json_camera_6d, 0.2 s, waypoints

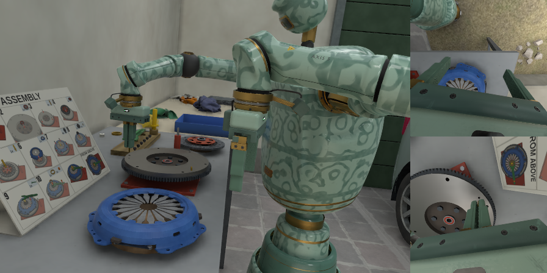R -236 22 1015, -8 97 22, -96 -14 24, 4. L 71 68 603, -9 97 23, -31 19 -93, 110. Base. Camera 386, 9 -97 -23
{"right": {"position": [-0.236, 0.022, 1.015], "rotation": [-0.261, 0.188, -0.947, -0.962, -0.135, 0.239], "gripper": 0.004}, "left": {"position": [0.071, 0.068, 0.603], "rotation": [0.945, 0.153, -0.289, -0.315, 0.188, -0.930], "gripper": 0.110}, "base": [0.000, 0.000, 0.000]}

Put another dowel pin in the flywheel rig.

{"right": {"position": [-0.237, 0.029, 1.018], "rotation": [-0.257, 0.193, -0.947, -0.962, -0.138, 0.233], "gripper": 0.000}, "left": {"position": [0.071, 0.068, 0.603], "rotation": [0.945, 0.155, -0.288, -0.315, 0.189, -0.930], "gripper": 0.110}, "base": [0.000, 0.000, 0.000]}
